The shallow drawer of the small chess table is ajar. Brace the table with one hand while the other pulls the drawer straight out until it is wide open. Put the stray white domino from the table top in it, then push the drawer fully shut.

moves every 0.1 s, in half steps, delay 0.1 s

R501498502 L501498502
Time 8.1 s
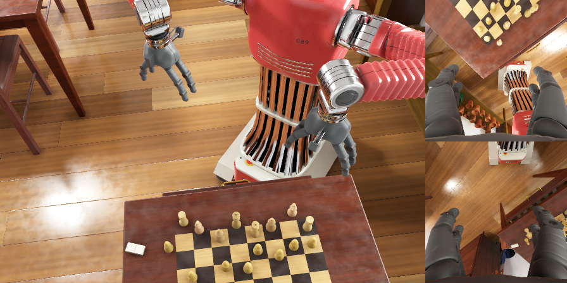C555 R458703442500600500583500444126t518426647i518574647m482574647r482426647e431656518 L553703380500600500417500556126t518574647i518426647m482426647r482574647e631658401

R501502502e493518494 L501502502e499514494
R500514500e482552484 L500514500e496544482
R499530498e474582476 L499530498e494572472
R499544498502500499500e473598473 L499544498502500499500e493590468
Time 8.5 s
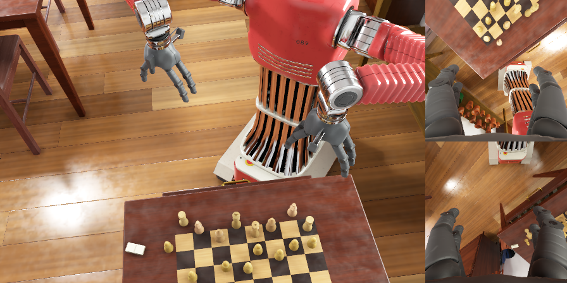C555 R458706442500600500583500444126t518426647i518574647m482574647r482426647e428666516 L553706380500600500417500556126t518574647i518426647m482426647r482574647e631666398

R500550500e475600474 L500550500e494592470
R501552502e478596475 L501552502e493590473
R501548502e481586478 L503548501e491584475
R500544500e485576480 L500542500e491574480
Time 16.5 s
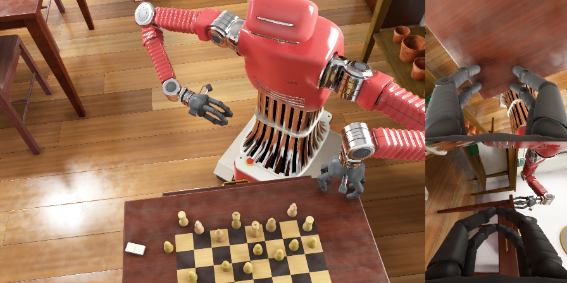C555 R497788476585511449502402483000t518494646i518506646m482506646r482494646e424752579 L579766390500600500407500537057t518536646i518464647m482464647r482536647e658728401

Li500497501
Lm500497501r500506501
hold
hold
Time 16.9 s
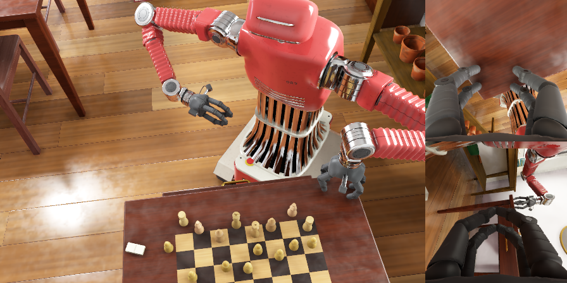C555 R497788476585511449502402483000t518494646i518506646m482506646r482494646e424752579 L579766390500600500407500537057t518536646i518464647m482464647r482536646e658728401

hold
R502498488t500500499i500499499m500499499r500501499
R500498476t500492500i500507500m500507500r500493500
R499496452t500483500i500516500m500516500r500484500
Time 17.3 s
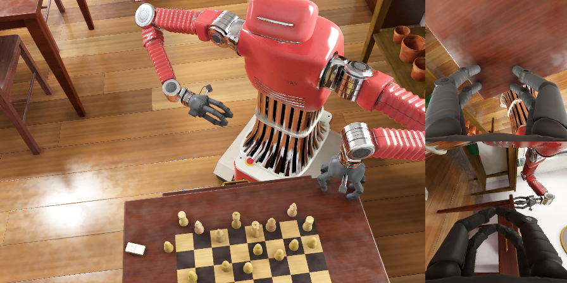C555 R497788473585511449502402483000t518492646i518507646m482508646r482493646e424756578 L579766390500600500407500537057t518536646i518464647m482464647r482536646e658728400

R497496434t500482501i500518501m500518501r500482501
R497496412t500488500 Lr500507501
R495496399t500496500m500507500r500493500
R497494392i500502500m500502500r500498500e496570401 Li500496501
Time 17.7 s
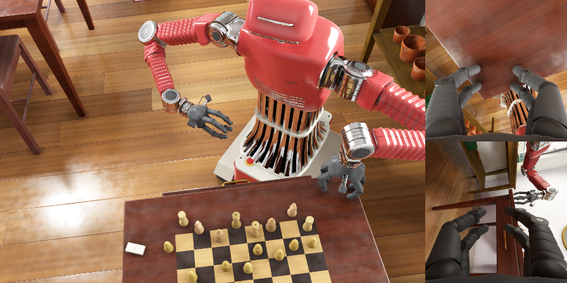C555 R496787457586511449502402483033t518475646i518524647m482524647r482476647e425773565 L579766390500600500407500537057t518536646i518464647m482464647r482536646e658728400

R496494391500502500500e494552396
R495494389t500501500
R497494388m500499500r500501500
R500494395t500501500i500499500 Lm500496501
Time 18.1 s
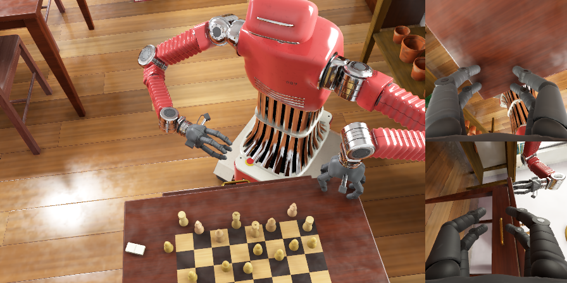C555 R495786434586510449502402483033t518476647i518525647m482525647r482475647e424783543 L579766390500600500407500537057t518536646i518464647m482464647r482536646e658728400

R504496404
R515500419e511512419
R526502439e510506437 Lr500508502
R532504453
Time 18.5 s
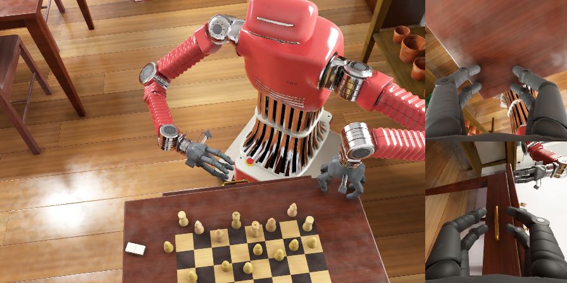C555 R498786417585510449502402483032t518476647i518524647m482524647r482476647e427787526 L579766390500600500407500537057t518536646i518464647m482464647r482536646e658728400

R532506464
R527504473
R520502480
R510500489
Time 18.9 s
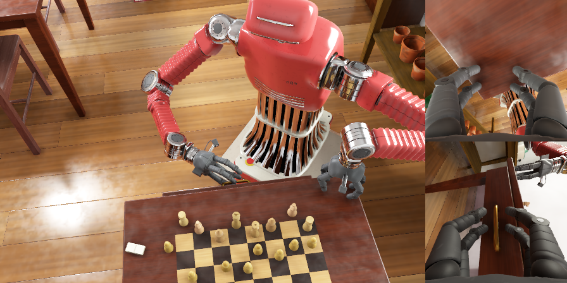C555 R504788411585510449502402483032t518476647i518524647m482524647r482476647e430789519 L579766390500600500407500537057t518536646i518464647m482464647r482536647e658728401

Lr500509501
hold
Lm500496500
Rt500502500i500498500m500498500r500502500
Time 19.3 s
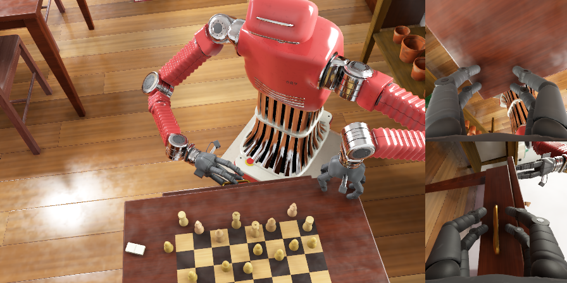C555 R504788410585511449502402483032t518476647i518524647m482524647r482476647e430789518 L579766390500600500407500537057t518536646i518464647m482464647r482536647e658728401

Rt500505500i500494500m500495500r500505500
Rm500495500r500505500 Lr500509501
Rt500505500i500494500m500495500r500505500 Li500495501
Rt500505500i500494500m500495500r500505500 L500512500
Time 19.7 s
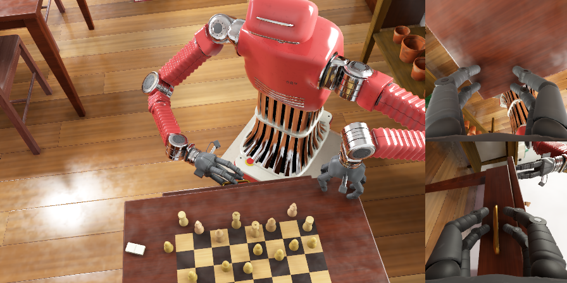C555 R504788410585511449502402483021t518481646i518518647m482519647r482481647e430789518 L579766390500600500407500537057t518536646i518464647m482462646r482536647e658728401

Rt500505500i500494500m500495500r500505500 Lm500499501
Rt500505500i500494500m500495500r500505500
Rt500505500i500494500m500495500r500505500 Lr500510501
Rt500505500i500494500m500495500r500505500 Lm500500501
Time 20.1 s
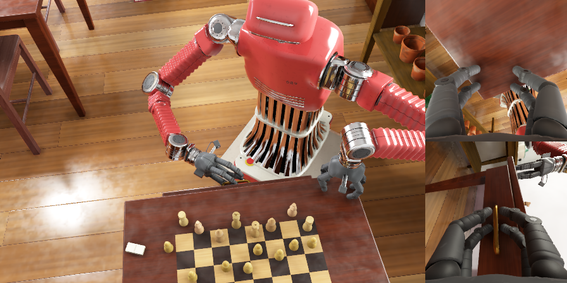C555 R504788410585511449502402483008t518487647i518512647m482514647r482486647e430789518 L579766390500600500407500537057t518536646i518464647m482462647r482536647e658728400

R502498499t500505500i500494500m500495500r500505500
Rt500505500i500494500m500494500r500506500
Rt500505500m500494500r500506500 Lm500501500r500508501
R501498502t500502500i500498499m500497499r500503499
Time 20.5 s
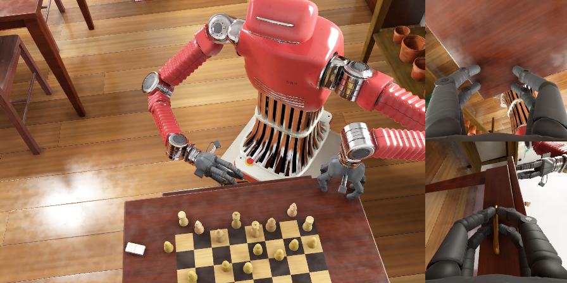C555 R504788410585511449502402483000t518493647i518506648m482508647r482492647e430789518 L579766390501600500407501537057t518536646i518464647m482462647r482538646e657728400

R500498509t500509496i500485493m500487494r500513494
R498498520t500505498i500492496m500494497r500506497 Lm500502500r500507501
R494498542i500492497
R493498569
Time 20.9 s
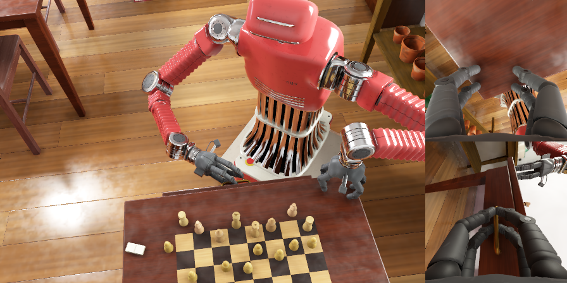C555 R504788413585511448502402483000t518493647i518505647m482511648r482491648e429789522 L579766390501600500407500537056t518536646i518464646m482462647r482538646e657728400

R491498594e479484588 Lm500502500r500506501
R491500604t500504498i500494497e479476603 Li500494500m500503500
R490498611
R489498614
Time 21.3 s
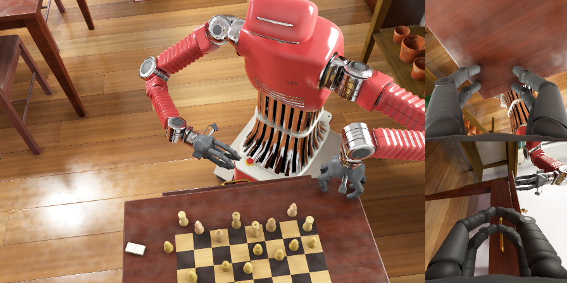C555 R502788434585511448502402483000t518493647i518506647m482507647r482494646e425784542 L579766390500600500407500537058t518536646i518463646m482462646r482538646e658728400

R488498617t500503498 Li500496501r500505502
R489498616i500494497 Lm500503501
R490498611e500428609 Lm500504501
R490498607i500495498e498412597 Li500498501r500504502
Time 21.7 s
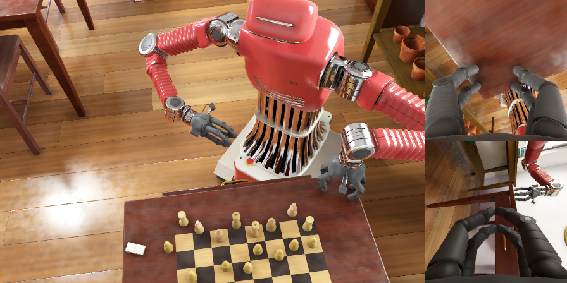C555 R499788458585511448502402483000t518493646i518505647m482507647r482494646e425773566 L579766390500600500407500537059t518536646i518461647m482463647r482538647e658728401

R490498592
R493500573m500495498 Li500499501m500504500r500504501
R495500548
R497498532
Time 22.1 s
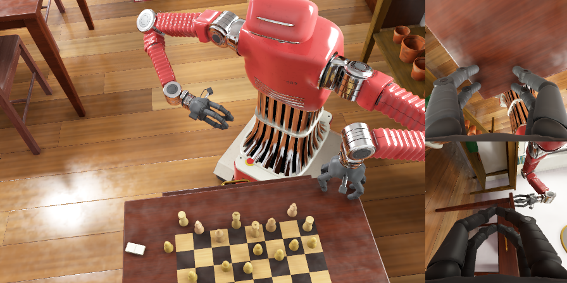C555 R497788474585511448502402483000t518493646i518505647m482507647r482494646e424756579 L579766390500600500407500537059t518536646i518462647m482463647r482538647e658728400

R497498514t500503499r500504499 Li500500501m500504500r500503501
hold
Ri500496498 Li500501500
Rt500503498r500504498 Lr500502501
R501498497t500502498r500503498
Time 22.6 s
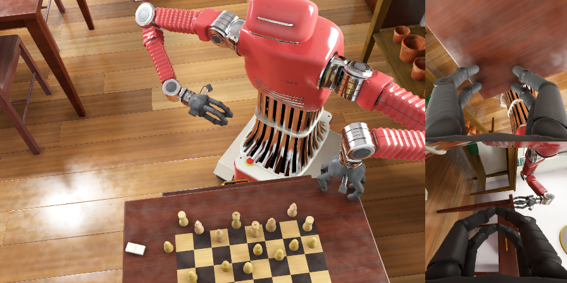C555 R497788476585511449502402483000t518493647i518505647m482507647r482494646e424753579 L579766390500600500407500537059t518536646i518462647m482464647r482538647e658728401

R502498490500502500500t500497499i500502499m500501499r500498499 L500514500i500502500
R503500477498508501500t500488500i500513500m500511500r500488500 L501516502
R506500454498516501500t500483500i500520500m500517500r500482500
R508500433496522502500t500485501r500484501 Li500503500r500501500
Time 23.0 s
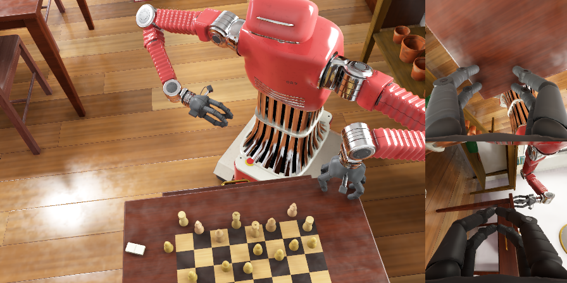C555 R497788472583511445502401483009t518486646i518511646m482511646r482489646e425758578 L579766390500600500407500537058t518536646i518462647m482465647r482538647e658728401

R510500413494528502500t500492500
R511500401494532502500i500504500 Lm500502499r500500501
R510498413494528502500t500501500 L498516501m500501500r500499501
R507498436496522502500 Li500504501
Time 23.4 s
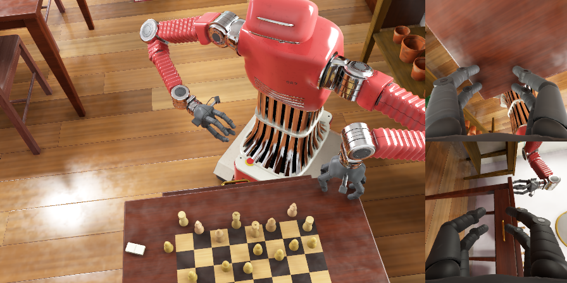C555 R499788454571509430500401487034t518475646i518525646m482524647r482476647e426773569 L579766390500600500407500537058t518536646i518462646m482465646r482538646e658728401

R506500449498518501500i500499500 Lr500499501
R505500452498516501500
R505498452496518502500r500501500 Li500505501m500500501r500499501
R505498456496518502500i500499500e464470428 Li500506500m500499500r500498501
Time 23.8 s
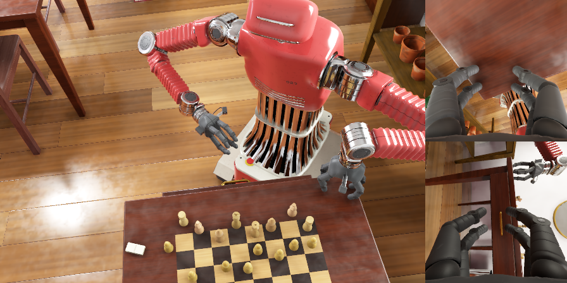C555 R500788443562507422499401489032t518476646i518524646m482524647r482476647e421773557 L579766390500600500407500537059t518536646i518462646m482465646r482538646e658728401

R504498459496520502500e472476431
R504502459499520503500e484492437
R507502456497524503500e494508435 Li500507501m500499501r500498502
R508502448494530502500 Lm500498501r500497502
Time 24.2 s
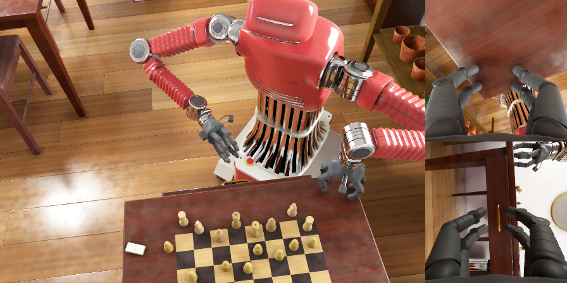C555 R501788434550506414499400492031t518476646i518524646m482524647r482477647e418771543 L579766390500600500407500537059t518536646i518461646m482465646r482538646e658728401

R509500446494536502500 Li500508501
R509500446494538502500
R511500445494538502500 Li500509500
R509502441494534502500 Lm500498500r500497501
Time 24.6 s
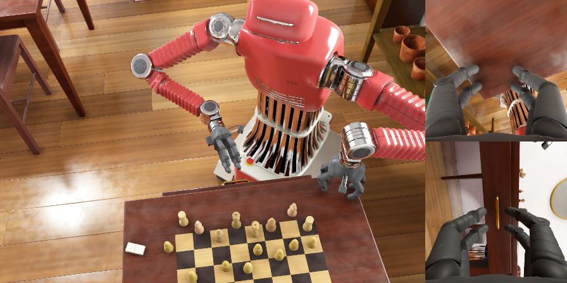C555 R502788423527502404499400497031t518476646i518524646m482524647r482477647e423781527 L579766390500600500407500537059t518536646i518461647m482465647r482537647e658728401

R508500442496526502500 Li500510500
R508498444498516501500
R507498451 Lm500498500
R503498462 Li500511499
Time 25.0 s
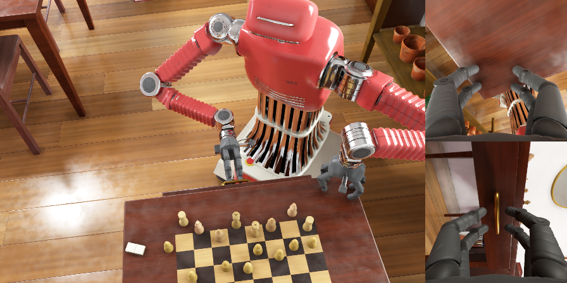C555 R503789411512500401500400500031t518476646i518524646m482524647r482477647e429787515 L579766390500600500407500537059t518536646i518462647m482464647r482537647e658728401

R503498477500500500500
R502498488 Lm500500501r500496500
Lm500501501
Li500502500
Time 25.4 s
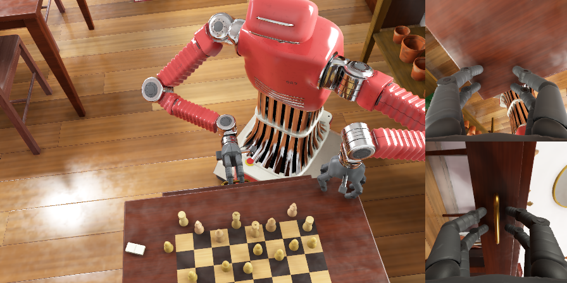C555 R504789407511500401500400500031t518476646i518524646m482524647r482477647e430787513 L579766390500600500407500537050t518536646i518470646m482462646r482537647e658728401

Li500500501
Rt500503500i500497500m500497500r500503500 Li500498501m500502501
Rt500504500i500495500m500495500r500505500 Li500497501r500496501
Rt500504500r500505500 Li500495501
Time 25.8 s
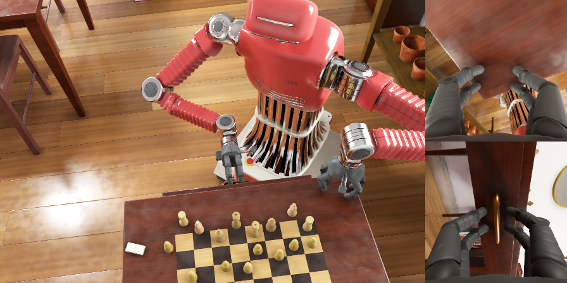C555 R504789407511500401500400500027t518478646i518521646m482522647r482479647e430787513 L579766390500600500407500537050t518536646i518471646m482462646r482537646e657728400

Rt500504500i500495500m500495500r500505500 Li500494501
Rt500504500i500495500m500495500r500505500 Li500493501m500503501
Rt500504500m500495500r500505500 Li500492501
Rt500504500i500495500m500495500r500505500 Li500491501
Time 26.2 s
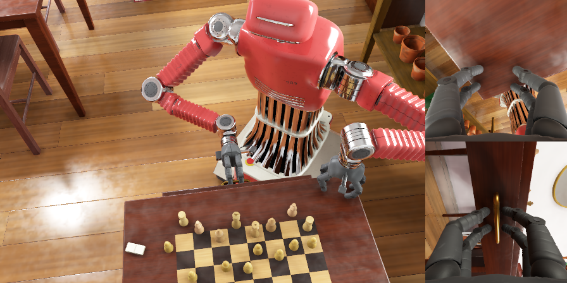C555 R504789407511500401500400500017t518483646i518516646m482516647r482485647e430787513 L579766390500600500407500537052t518536646i518468646m482462646r482536646e657728400

Rt500504500i500495500m500495500r500505500 Li500491501m500504501
Rt500504500m500495500r500505500 Li500491501
Rt500504500i500495500m500495500r500505500
Rt500504500i500495500m500495500r500505500 Li500493501m500505501
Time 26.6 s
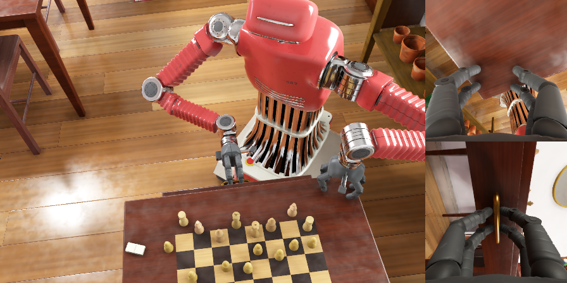C555 R504789407511500401500400500007t518488646i518511646m482511647r482490647e430787513 L579766390500600500407500537057t518536646i518464646m482462647r482536647e657728400

Rt500504500i500495500m500495500r500505500
Rt500504500i500495500m500495500r500504500
Rt500504500i500496500m500496500r500503500 Lm500505500
Rt500504500 Lm500506500
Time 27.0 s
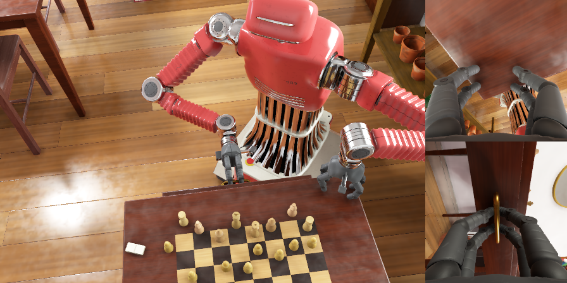C555 R504789407511500401500400500000t518493647i518506647m482507648r482493648e430787513 L579766390500600500407500537058t518536646i518463647m482462647r482537647e657728400

Rt500508496i500487494m500486493r500515493
R501498502t500512494i500480490m500480489r500521489 Li500496501
R501498506t500505498i500490496m500490496r500510496
R499498513t500503499i500494497m500493497r500507497
R499500522t500506497i500489494m500485493r500515493 Lm500507500
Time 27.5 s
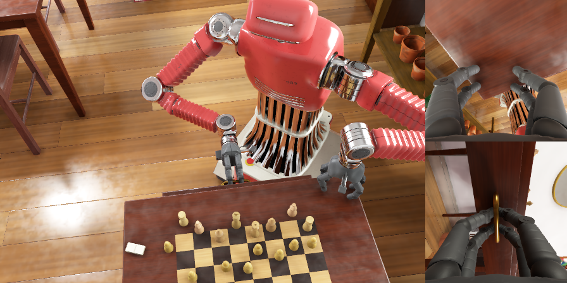C555 R503788408511500401500400500000t518495646i518504647m482506647r482495647e430787513 L579766390500600500407500537058t518536646i518463647m482463647r482537647e657728400

R497500534t500520488i500471480m500468479r500532479 Li500497501
R497500543t500531477i500457463m500457464r500543464
R497500543t500530478i500458463m500458464
R499498542t500527480i500461466m500455461r500542463
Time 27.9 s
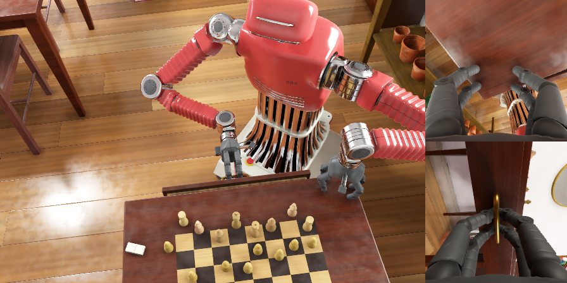C555 R503789413511500401500400500000t518498645i518500644m482505647r482498646e429787518 L579766390500600500407500537058t518536646i518463647m482463647r482537647e657728400

R498498536
R500498530 Lm500507500
R501498522 Li500498501
Lr500495501
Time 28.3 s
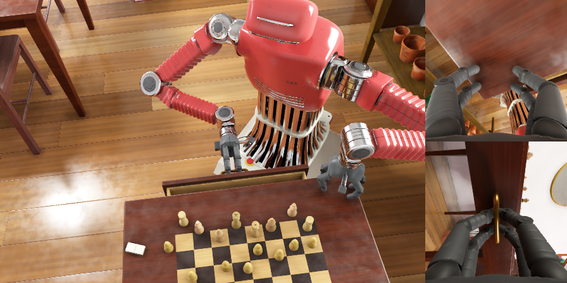C555 R502789417510500401500400500000t519498644i518500645m482506647r482498646e428787522 L579766390500600500407500537058t518536646i518463647m482464647r482537647e657728400

hold
Rr500543463
hold
R502498514 Lr500495500
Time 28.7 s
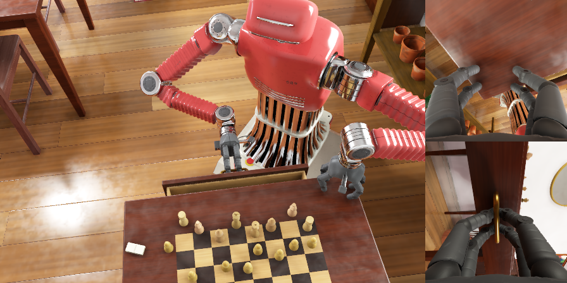C555 R502789417510500401500400500000t519498644i518500645m482506648r482498646e428787522 L579766390500600500407500537058t518536646i518463647m482465647r482537647e657728400

R501498522 Li500499501m500505500
R499500538496498500500
R497500554491498500500
R496496571486498497500t500528480i500457461 Lm500504500
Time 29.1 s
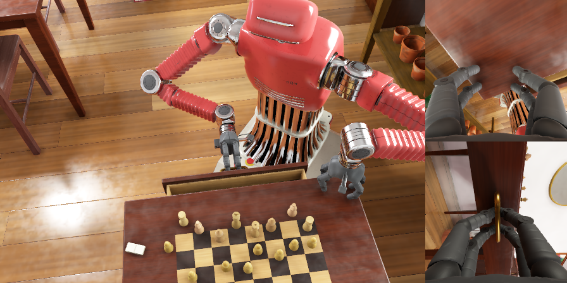C555 R502789422510497401500400503000t519498644i518504647m482506648r482498646e428788527 L579766390500600500407500537058t518536646i518463647m482465647r482537646e657728400

R493496588483498496500
R491496600480498498500
R492496606477498497500i500456460e494480596 Lm500503500
R492496608477498497500 Li500500501
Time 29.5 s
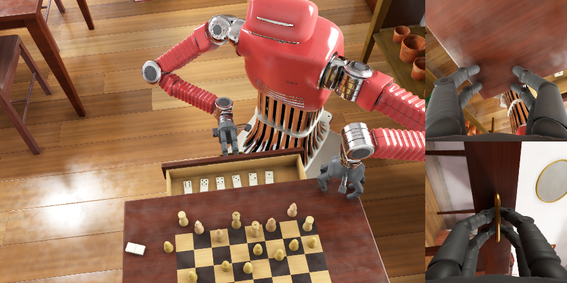C555 R500789440510484402499401516000t519498644i518505648m482506648r482498646e427787544 L579766390500600500407500537058t518536646i518463647m482465647r482537646e657728400

R492496606477498497500 Lr500494501
R492496606477498497500
R493496604479498496500
R493496595483498496500 Lm500502500
